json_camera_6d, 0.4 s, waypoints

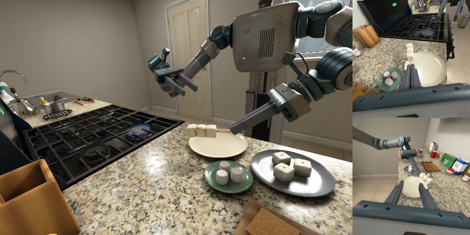R 50 -110 639, 58 59 -56, -81 34 -47, 53. L 171 32 459, -71 53 47, 30 -37 88, 2. Camera 308, -11 -93 -36
{"right": {"position": [0.050, -0.110, 0.639], "rotation": [0.087, -0.728, -0.680, -0.812, 0.344, -0.472], "gripper": 0.053}, "left": {"position": [0.171, 0.032, 0.459], "rotation": [-0.637, -0.764, -0.105, 0.305, -0.374, 0.876], "gripper": 0.002}}

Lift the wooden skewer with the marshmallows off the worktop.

{"right": {"position": [0.093, -0.047, 0.563], "rotation": [0.267, -0.694, -0.669, -0.691, 0.346, -0.635], "gripper": 0.053}, "left": {"position": [0.271, 0.031, 0.422], "rotation": [-0.559, -0.829, 0.025, 0.563, -0.357, 0.745], "gripper": 0.000}}
